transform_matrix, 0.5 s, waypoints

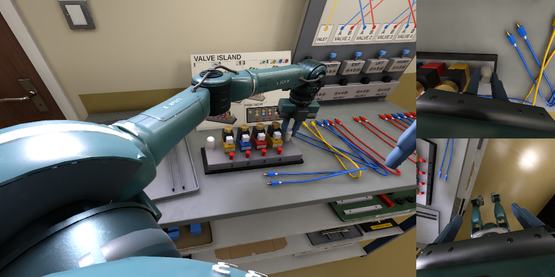R 349 -51 1206, 0 0 -100, 0 -100 0, 110. L 631 214 975, 0 0 -100, 68 -73 0, 24. Base. Head 46 40. Camera 89 61 1355, 54 55 -64, 72 -70 0
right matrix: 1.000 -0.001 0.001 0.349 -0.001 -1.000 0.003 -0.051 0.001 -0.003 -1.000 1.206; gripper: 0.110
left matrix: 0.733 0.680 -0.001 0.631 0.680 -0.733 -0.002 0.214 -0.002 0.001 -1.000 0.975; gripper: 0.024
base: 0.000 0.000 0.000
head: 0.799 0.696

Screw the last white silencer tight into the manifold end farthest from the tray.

left matrix: 0.989 -0.150 -0.001 0.631 -0.150 -0.989 0.000 0.214 -0.001 0.001 -1.000 0.975; gripper: 0.017
head: 0.797 0.696
